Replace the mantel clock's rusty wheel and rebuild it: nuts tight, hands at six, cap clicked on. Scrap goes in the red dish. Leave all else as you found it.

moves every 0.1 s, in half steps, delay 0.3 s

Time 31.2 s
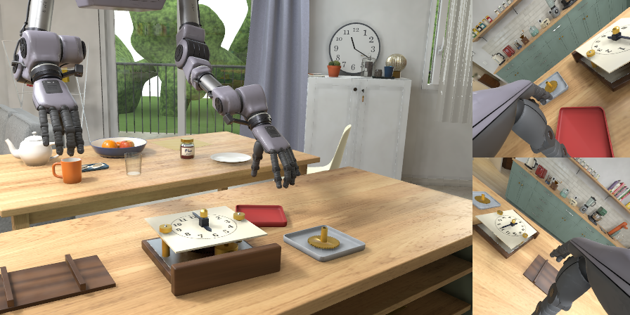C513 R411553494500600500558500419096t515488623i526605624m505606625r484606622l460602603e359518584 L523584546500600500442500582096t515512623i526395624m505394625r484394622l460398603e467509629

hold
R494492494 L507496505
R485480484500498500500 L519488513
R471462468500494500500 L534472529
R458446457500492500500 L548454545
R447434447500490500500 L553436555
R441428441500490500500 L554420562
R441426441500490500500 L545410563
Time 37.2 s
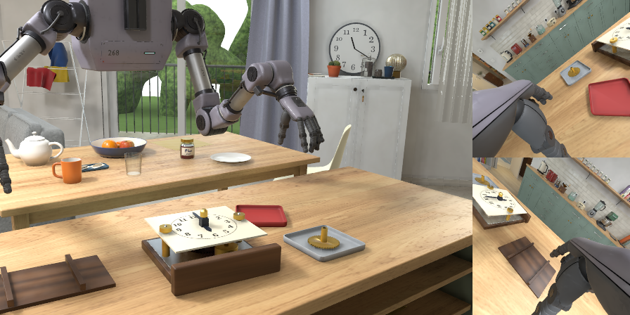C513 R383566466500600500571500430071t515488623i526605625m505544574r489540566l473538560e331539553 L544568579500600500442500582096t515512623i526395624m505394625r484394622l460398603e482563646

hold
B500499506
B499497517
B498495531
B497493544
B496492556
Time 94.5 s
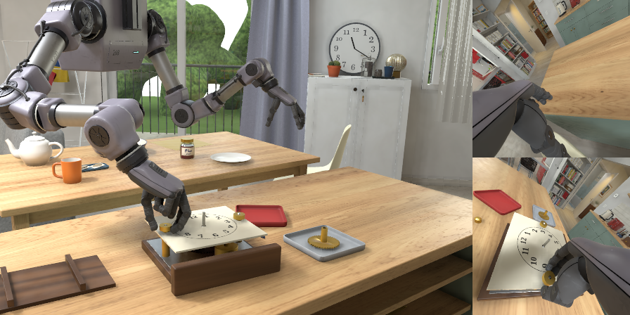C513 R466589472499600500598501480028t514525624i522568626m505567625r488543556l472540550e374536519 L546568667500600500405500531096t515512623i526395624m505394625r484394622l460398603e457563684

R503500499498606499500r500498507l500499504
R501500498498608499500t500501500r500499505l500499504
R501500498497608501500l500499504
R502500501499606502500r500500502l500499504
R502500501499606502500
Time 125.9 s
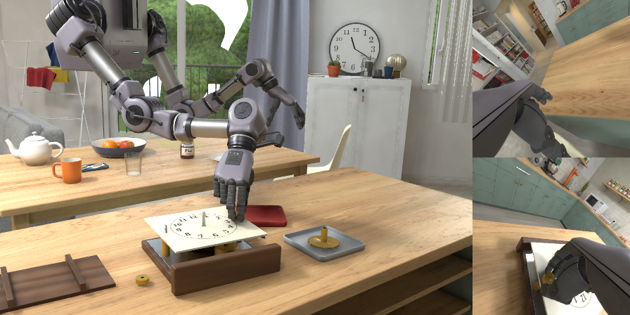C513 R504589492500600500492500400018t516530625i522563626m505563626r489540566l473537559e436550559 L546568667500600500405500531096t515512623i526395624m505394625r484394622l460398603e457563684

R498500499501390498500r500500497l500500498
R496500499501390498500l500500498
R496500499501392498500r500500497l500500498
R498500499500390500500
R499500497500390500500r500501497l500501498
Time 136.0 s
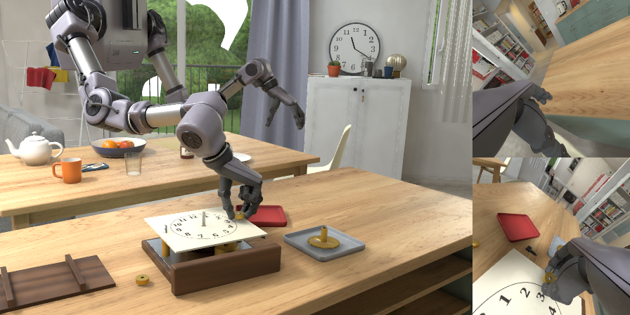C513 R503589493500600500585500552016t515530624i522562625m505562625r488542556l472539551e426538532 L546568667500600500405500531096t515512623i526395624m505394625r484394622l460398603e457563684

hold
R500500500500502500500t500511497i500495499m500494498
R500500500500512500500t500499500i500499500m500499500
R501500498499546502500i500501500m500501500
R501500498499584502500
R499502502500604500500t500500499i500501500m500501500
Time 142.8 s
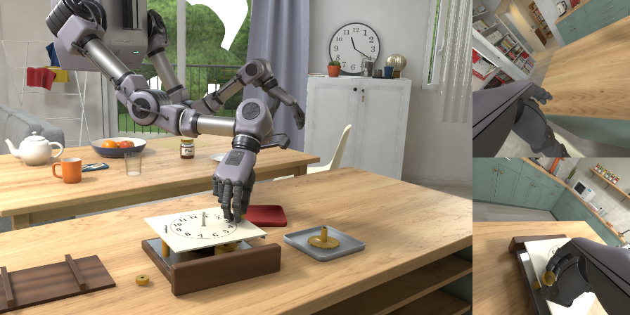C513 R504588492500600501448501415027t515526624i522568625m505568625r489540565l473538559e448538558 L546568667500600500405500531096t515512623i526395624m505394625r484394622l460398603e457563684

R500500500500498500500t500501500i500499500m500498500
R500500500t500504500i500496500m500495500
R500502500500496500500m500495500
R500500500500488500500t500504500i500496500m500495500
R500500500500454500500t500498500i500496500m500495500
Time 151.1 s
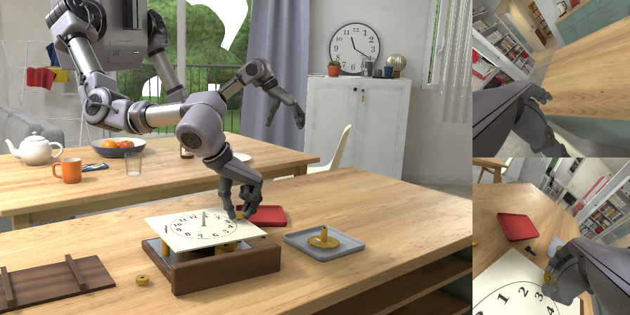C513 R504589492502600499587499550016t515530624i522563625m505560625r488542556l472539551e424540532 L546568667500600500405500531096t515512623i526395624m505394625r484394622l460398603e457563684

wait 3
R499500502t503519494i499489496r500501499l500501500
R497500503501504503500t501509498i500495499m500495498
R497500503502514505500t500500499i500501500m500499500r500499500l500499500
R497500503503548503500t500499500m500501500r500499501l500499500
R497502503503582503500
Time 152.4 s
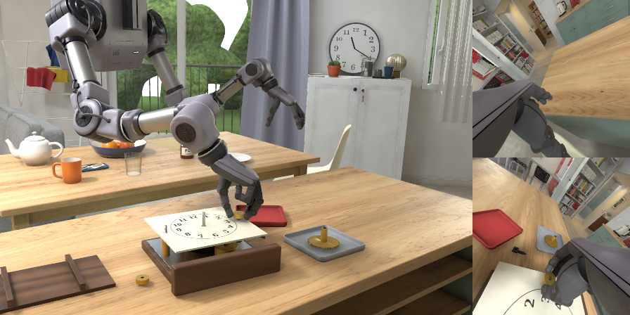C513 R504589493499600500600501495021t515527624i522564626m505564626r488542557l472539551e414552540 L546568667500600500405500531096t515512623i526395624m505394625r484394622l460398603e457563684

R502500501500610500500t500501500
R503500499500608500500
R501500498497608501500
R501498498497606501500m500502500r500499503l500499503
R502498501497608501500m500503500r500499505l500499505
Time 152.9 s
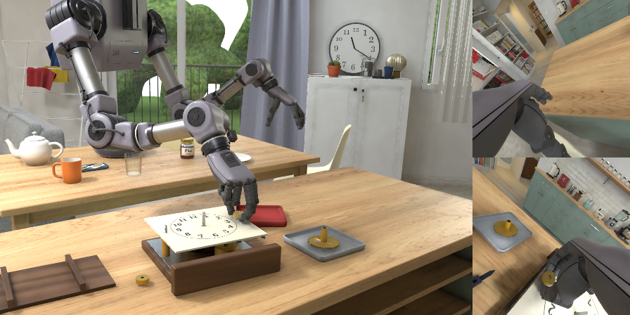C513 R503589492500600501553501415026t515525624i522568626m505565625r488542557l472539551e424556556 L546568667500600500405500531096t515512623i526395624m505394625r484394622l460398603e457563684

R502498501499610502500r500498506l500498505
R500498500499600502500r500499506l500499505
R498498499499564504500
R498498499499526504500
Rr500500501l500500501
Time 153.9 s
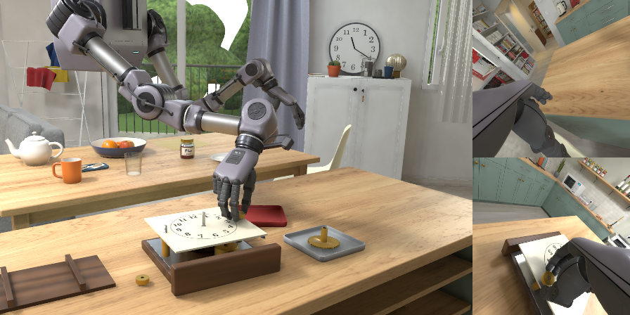C513 R503588492500600500446500416027t515526624i522568626m505568625r489540566l473537559e448537558 L546568667500600500405500531096t515512623i526395624m505394625r484394622l460398603e457563684

R501500498500496500500t500504500m500495500
R500498500500488500500t500504500i499494499m500494499
R500500500500456500500t500500499i500498500m500494500
R500502500500420500500m500497500
R499502502500400500500t501509498i500495499m500497499
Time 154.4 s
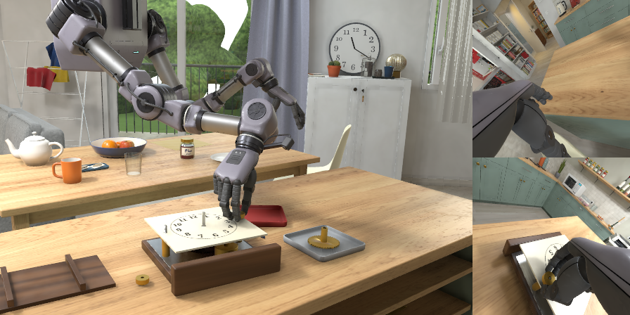C513 R504589492500600500448500415021t515528625i522564626m505564626r489540566l473537559e447538558 L546568667500600500405500531096t515512623i526395624m505394625r484394622l460398603e457563684

R499500502501396498500t502519496i499490497m500495497r500500497l500501498
R501500503501396498500t502524492i499486495m500492495l500500497
R500500500500394500500t502522493r500500497
R500500500500394500500t502522493i499484495m500490496r500500497l500500498
R500498500501396498500l500500498
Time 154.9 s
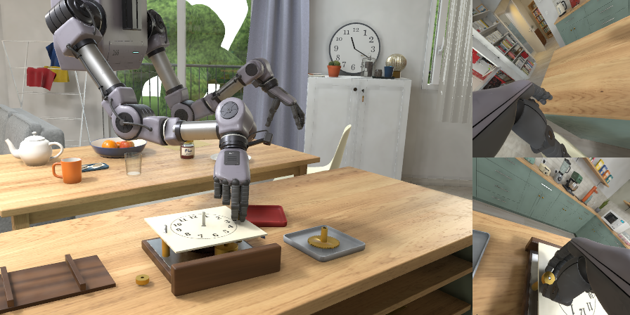C513 R503589492500600500518500402017t515530624i522563626m505561625r489540564l473538558e428555558 L546568667500600500405500531096t515512623i526395624m505394625r484394622l460398603e457563684

R499498502501396498500r500500497l500500498
R499500502500396500500
R500500500502394501500t504522492r500501497l500501498
R500500500502394501500
R498500499502394501500
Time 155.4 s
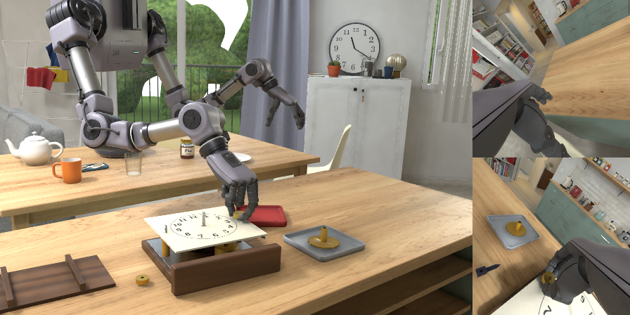C513 R503589492500600499590500456016t514531624i522563626m505561625r489540560l473537554e414554544 L546568667500600500405500531096t515512623i526395624m505394625r484394622l460398603e457563684

R497500501503402499500r500501499l500501498
R499498502503436499500
hold
R499498502500496500500t502519494i499486495m500492496r500501499l500501499
Rt502517495i499487496m500493497
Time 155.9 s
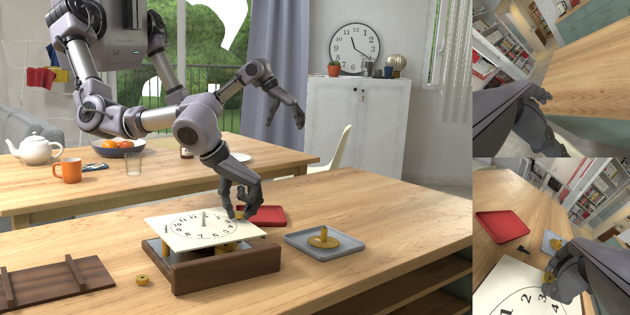C513 R503589492500600500591500542016t515530624i522563626m505561625r488541557l473539552e423540532 L546568667500600500405500531096t515512623i526395624m505394625r484394622l460398603e457563684

R500500500t502519494i499486495m500492496r500501499l500501500
hold
hold
Rm500493497
Rt502517495i499488496m500494497
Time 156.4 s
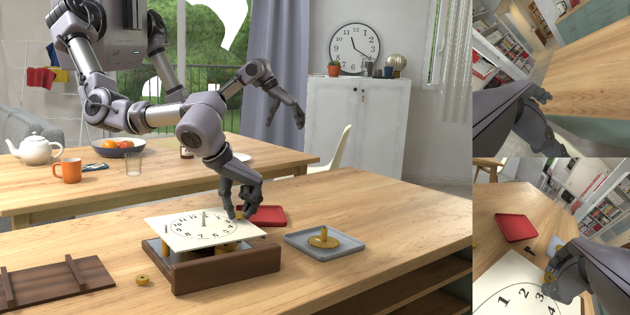C513 R504589492500600500589500546017t515530624i522563626m505561625r488543556l472540551e424540532 L546568667500600500405500531096t515512623i526395624m505394625r484394622l460398603e457563684

R499500502500502500500t501507499i500495499m500497499
R497500501500506500500t500499500i500501500m500500499
R497500501499536502500m500501500
R498502499499574502500i500501500
R499502502500600500500t500499500m500501500
R499502502501606498500t500498500i500502500m500502500
R502500501500604500500t501495499i501506499m500505499r500499502l500499502
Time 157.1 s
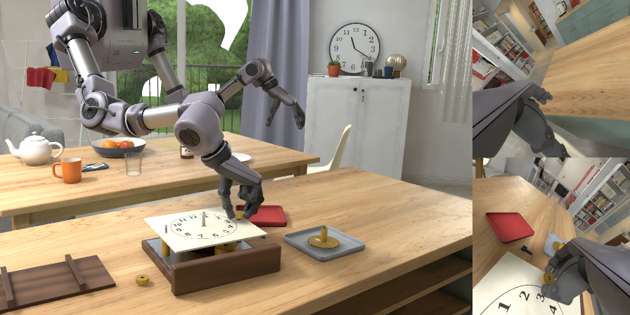C513 R503589492499600500597501523020t514528625i522565626m505563625r488543556l472540551e418545535 L546568667500600500405500531096t515512623i526395624m505394625r484394622l460398603e457563684

R502500501498604499500t501497500i500504499r500499505l500499504
R502500501498606499500t500499500m500503500r500499506l500499504
R502500501498608499500i500499500r500499505l500499505
R503500499499606502500t500501500r500499505l500499504
R503500499499606502500r500499504l500499504
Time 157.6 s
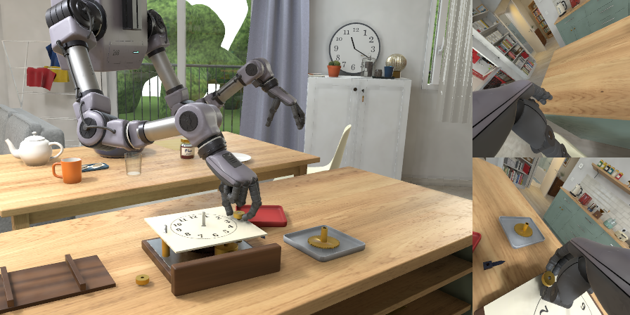C513 R503589492500600501577500436029t515524624i522569625m505568625r488542560l473539554e417556550 L546568667500600500405500531096t515512623i526395624m505394625r484394622l460398603e457563684

R503500499499606502500
R502500501499606504500
R500498500499608504500r500500501
R500496500499604504500
R500496500499572502500
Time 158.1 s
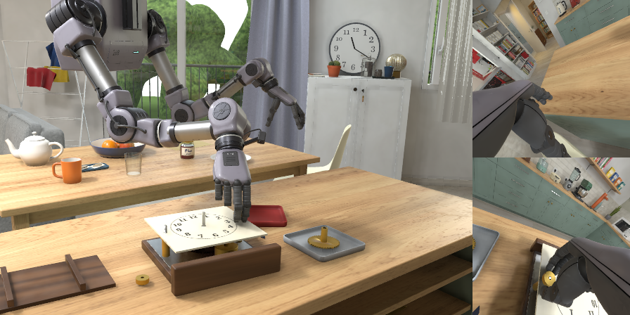C513 R504589492501600501494501400028t515525624i522568625m505569625r489540565l473538559e435550559 L546568667500600500405500531096t515512623i526395624m505394625r484394622l460398603e457563684

R500496500499532502500
hold
hold
R500500500500498500500t500501500i500498500m500499500
R500500500500496500500t500504500i500495500m500496500
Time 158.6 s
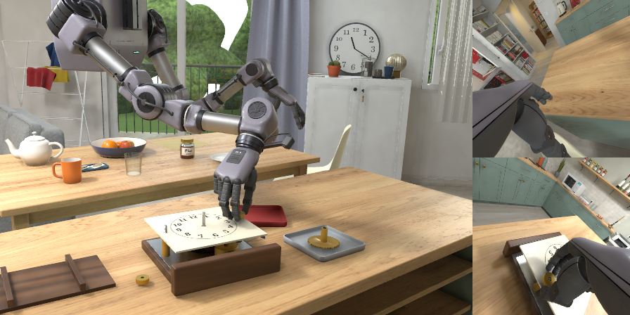C513 R503588492500600500445500416028t515525624i522568625m505569625r489540566l473538560e448537558 L546568667500600500405500531096t515512623i526395624m505394625r484394622l460398603e457563684

R500502500500496500500t500505500i499495500m500495500
R500500500500490500500i499494500m500495500
R500500500500456500500t500499500i499494500m500495500
R500502500500420500500i500499499m500495500
R499502504500400500500t501506498i500496498m500499499
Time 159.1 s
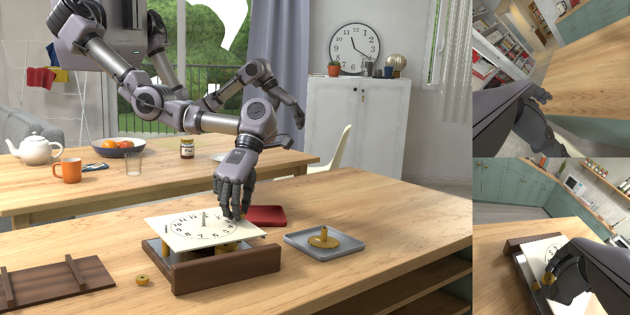C513 R504588492500600500449500414021t515528625i522564626m505564625r489540566l473538560e447538558 L546568667500600500405500531096t515512623i526395624m505394625r484394622l460398603e457563684

R499500504500398500500t501515496i499492497m500496497r500500498l500500498
R501500503500396500500t502522493i499487496m500492496r500500497
R502500501501398498500t502521493i499485495m500490495l500500497
R500500500501398498500i499485495m500490496r500500497
R499498502501398498500r500500497l500500498
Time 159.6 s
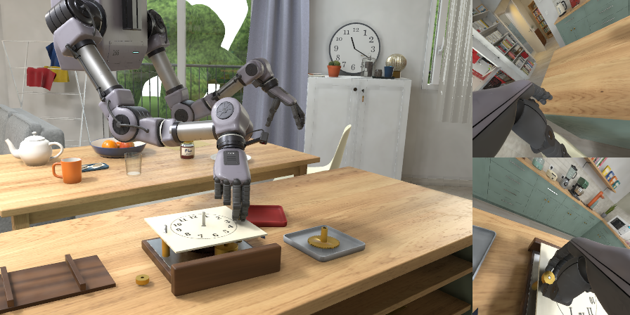C513 R503589492499600500527500404017t515530624i522564626m505562624r489540564l473538558e428555558 L546568667500600500405500531096t515512623i526395624m505394625r484394622l460398603e457563684

R499498502500398500500l500500498
R499500502500398500500r500500497l500500498
R499500502502396501500
R499500502502396501500r500501497l500501498
R499500502502396501500
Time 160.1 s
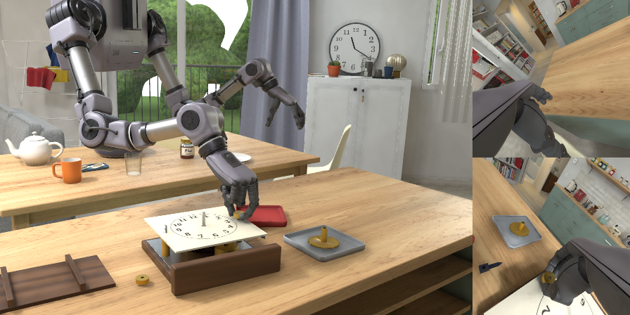C513 R503589492500600499592500462017t515530624i522563625m505561625r489540560l473538555e414555545 L546568667500600500405500531096t515512623i526395624m505394625r484394622l460398603e457563684

R497498501503404499500
R499498502503436499500r500501498l500501498
hold
Rt502517495i499487496m500492497r500501499
Rt503520494m500491496l500501499
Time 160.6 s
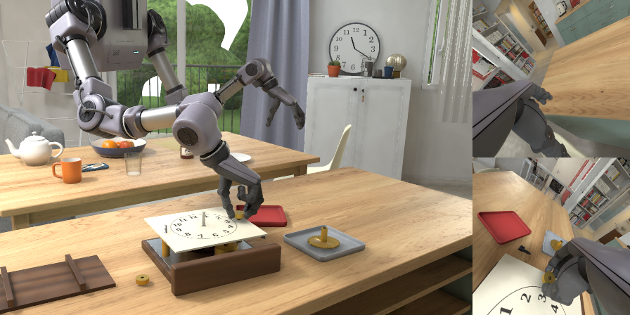C513 R503589492501600500592500540017t515530624i522563625m505561625r488542557l473539552e421542533 L546568667500600500405500531096t515512623i526395624m505394625r484394622l460398603e457563684

R500500500500500500500t503521493i499486495r500501500
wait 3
R497500501500502500500t503518494i499488496m500493496
R497500501499510502500t501508498i500495499m500497499
R497500501501544503500t500499500i500501500m500500501
R499500502501578503500m500501500
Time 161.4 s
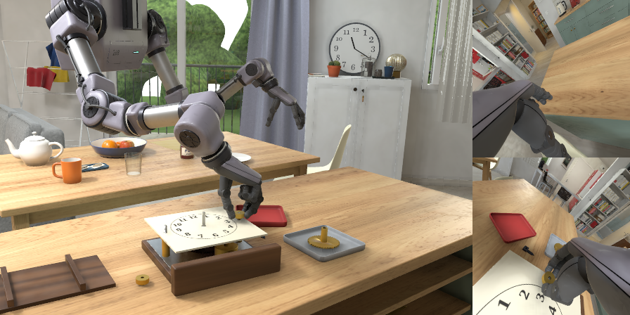C513 R504589492501600500591499542017t514530624i522562625m505561625r488543556l472540551e422541533 L546568667500600500405500531096t515512623i526395624m505394625r484394622l460398603e457563684

R499500502500598500500
R499502502498602499500t501499500i500500499m500500499
R500500500498604499500t501498500i500502500m500501500
R500500500498604499500t500496500i500504500m500502499
R500500500498604499500t500498500
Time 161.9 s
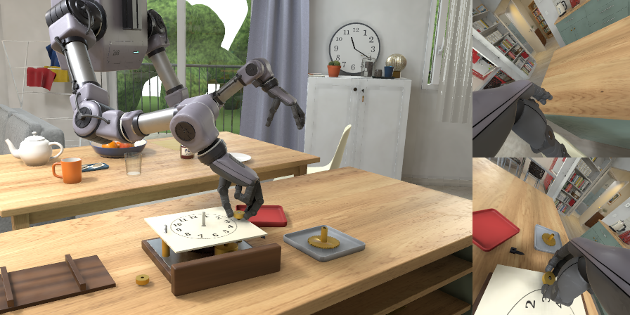C513 R503588492499600501599501489021t514528624i522564626m505564625r488543556l472540551e414552541 L546568667500600500405500531096t515512623i526395624m505394625r484394622l460398603e457563684

R502500501498602499500
R504500499499602502500m500502501r500498504l500498504
R503500499499604502500r500497506l501497505
R503498499497602501500r500497507l501498506
R500500500497602501500r500499506l500499505
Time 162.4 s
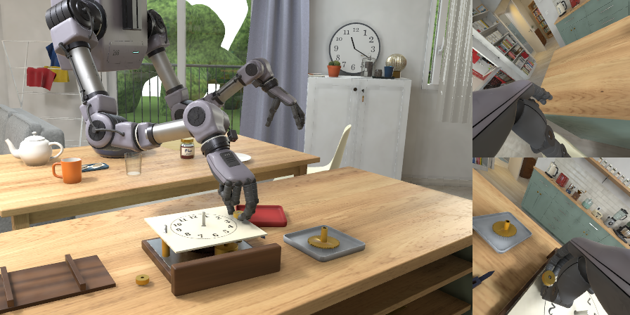C513 R503589492501600501553500415027t514525624i522568625m505566624r488543556l472540551e424556556 L546568667500600500405500531096t515512623i526395624m505394625r484394622l460398603e457563684

R500500500499602502500
R500498500499596502500l500500502
R500496500499562502500r500500501
R500498500499524502500
R497502501
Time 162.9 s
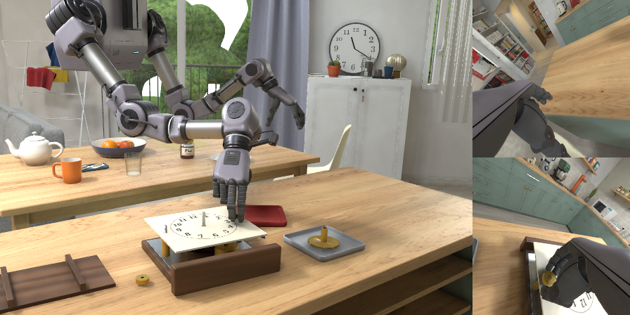C513 R503589492501600501467501406027t514525624i522568625m505568625r489540565l473537559e444542559 L546568667500600500405500531096t515512623i526395624m505394625r484394622l460398603e457563684

hold
hold
hold
Rt501503500i500496500m500496500
R501500498500498500500t501504500i499494500m500495500
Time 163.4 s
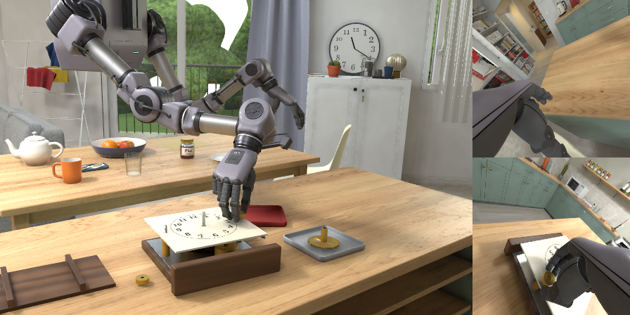C513 R503589492500600500450500414027t514525624i522568625m505568625r489540566l473537559e447539558 L546568667500600500405500531096t515512623i526395624m505394625r484394622l460398603e457563684

R501500498500496500500t500504500m500495500
R500500500500488500500t500504500i499494500m500495500
R502500501500456500500t500501500i500498500m500499500
R502502501500420500500t501509498i500494498m500496498r500500499l500500499
R499502502500400500500t502517495i499491497m500492496r500500497l500500498
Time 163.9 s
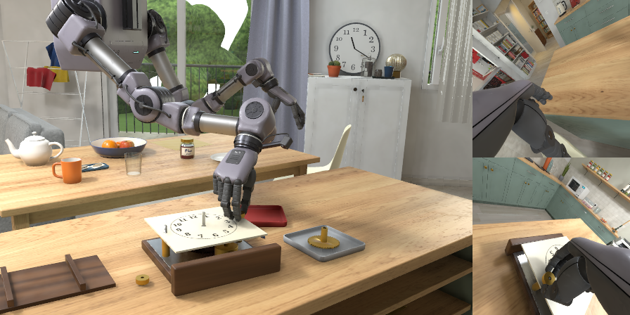C513 R504588492500600500452500412020t515528624i522564626m505563626r489540566l473537559e446540558 L546568667500600500405500531096t515512623i526395624m505394625r484394622l460398603e457563684

R497500501500396500500t502522492i499489496m500488494l500500497
R497500501500394500500m500489495r500500497
R497500501501394498500t500521493i499488496m500487495r500500497l500500498
R498500499501396498500l500500498
R498500499501396498500r500500497l500500498
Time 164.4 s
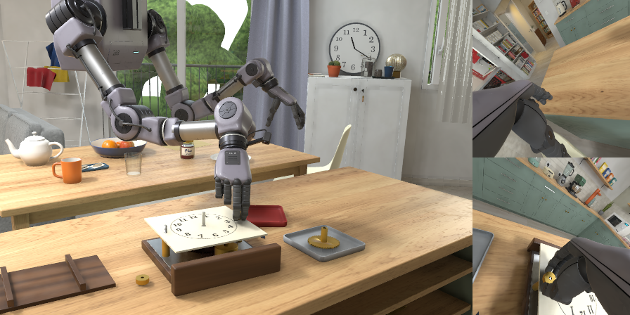C513 R504589492499600500523501403016t516531624i522562625m505562625r489540563l473537557e427555557 L546568667500600500405500531096t515512623i526395624m505394625r484394622l460398603e457563684

R498500499500396500500
R496500499500394500500r500501497l500501498
R496500499503398499500
R497500497503394499500
R497500497502394501500r500501499l500501498
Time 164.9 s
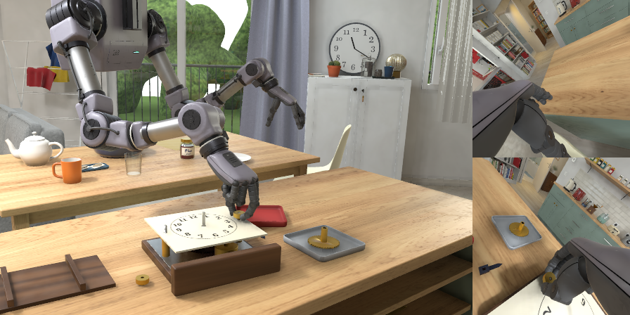C513 R504589493499600499592500460016t516530624i522561625m505562625r489540559l473538554e414554544 L546568667500600500405500531096t515512623i526395624m505394625r484394622l460398603e457563684

R497498497502400501500
R499500496502410501500
R499498496502424501500r500501499l500501499
R499496497502450501500
R499494497502478501500
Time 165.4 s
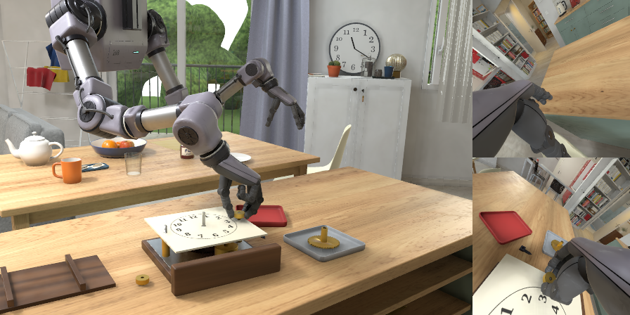C513 R503589493500600499588500547016t516530624i522561625m505562625r488542557l472539551e426538532 L546568667500600500405500531096t515512623i526395624m505394625r484394622l460398603e457563684

R501494498
R501494498t499521492
hold
hold
R501498498500502500500t500512497i500494498m500493497
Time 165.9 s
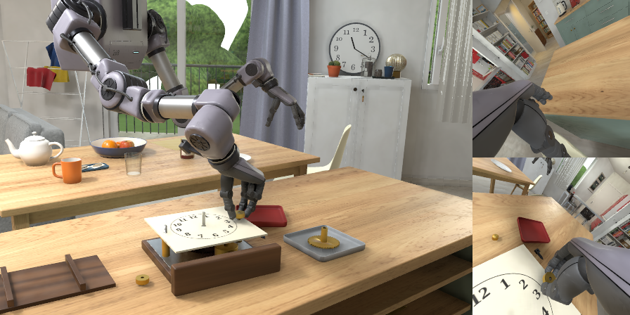C513 R503588493500600500571500571016t516530624i522561625m505562626r488543556l472540550e434529531 L546568667500600500405500531096t515512623i526395624m505394625r484394622l460398603e457563684

R501500496500508500500t501501500i500499500m500499500
R501502496499534502500t501500500i500501500m500501500
R501502498499562502500t501500500
R497502501500582500500t499500500i500500499m500501500
R499502502501600498500t499499500i500500499
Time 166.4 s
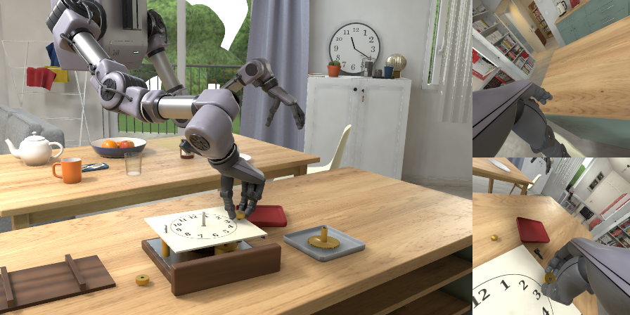C513 R503588492500600500574500567019t516529624i522562626m505563626r488543556l472540550e431533531 L546568667500600500405500531096t515512623i526395624m505394625r484394622l460398603e457563684

R500502500501610498500t500496500i500503500m500504500
R500502500500614500500i500503500m500504499
R502502501500614500500m500503499
R504500501498616499500t500500499i500502500m500502500r500499502l500499502
R501502503498594499500t499501500m500501500r500499505l501498505
